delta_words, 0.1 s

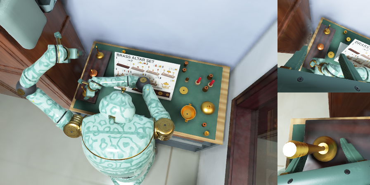R -398 1378 512, -53 85 0, 0 0 100, 76. L -371 965 582, 2 85 53, 100 0 -4, 75. Base. Camera 1444, -2 94 35, 100 2 0

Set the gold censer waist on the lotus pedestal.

R right 1 up 13 tipaway 0 L right 12 up 1 away 4 tipnear 1 cw 1
